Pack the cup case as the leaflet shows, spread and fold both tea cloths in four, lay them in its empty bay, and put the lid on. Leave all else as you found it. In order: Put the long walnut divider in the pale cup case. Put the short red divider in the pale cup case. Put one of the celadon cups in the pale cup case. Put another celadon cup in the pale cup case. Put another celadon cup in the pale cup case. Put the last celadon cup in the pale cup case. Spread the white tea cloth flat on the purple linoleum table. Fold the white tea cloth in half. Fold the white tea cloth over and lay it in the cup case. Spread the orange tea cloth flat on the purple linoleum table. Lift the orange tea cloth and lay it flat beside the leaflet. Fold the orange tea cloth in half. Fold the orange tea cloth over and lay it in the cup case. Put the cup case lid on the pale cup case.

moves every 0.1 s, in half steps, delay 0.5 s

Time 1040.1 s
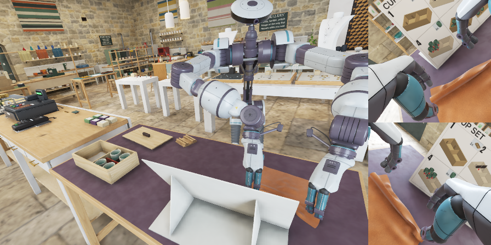C523 R552630392502600505461506408051t521522653i530593654m506593654e492538499 L593630363504600504573495568048t521476653i530408655m506408655e686547457

hold
L498502501
hold
L501500502
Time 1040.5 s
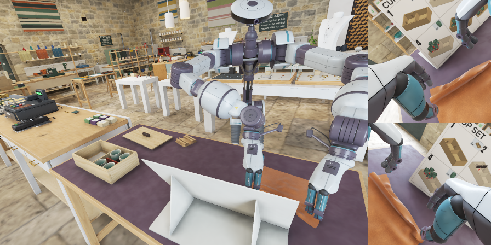C523 R552630391502600505461506408051t521522653i530593654m506593654e492538499 L593631362504600504573494568049t521477653i530408655m506407655e686547457

hold
R514502515498502501500e500494500 L515502517499500502500
R536508540494504502500e500496500 L535508546495500505500e576490519
R556510561493506504500 L559514571492500508500e611490534
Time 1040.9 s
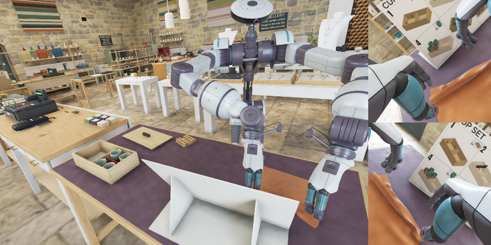C523 R552630391502600505461506408051t521522653i530593654m506593654e492538499 L593631363504600504573494568049t521477653i530408655m506407655e686547457

R565510571491508505500 L568514581492502510500e620494544
R565508569491510505500 L568512581492502510500
R563514570493508504500 L565516580492502510500
R560514567493508506500e523512487 L548514563494502508500
